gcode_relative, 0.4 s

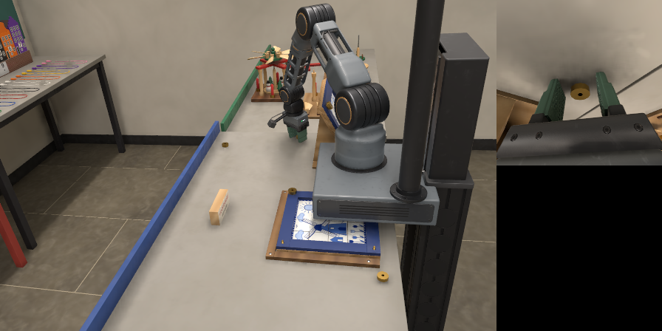R 284 -387 16, -8 -9 -99, 71 -70 0, 46. Base. Camera 98 1130 775, 22 -84 -50, -97 -20 -9

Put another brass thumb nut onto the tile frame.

G91 G1 X-3.2 Y-2.2 Z-1.2 A2.4 B-2.1 C0.0 S46.4
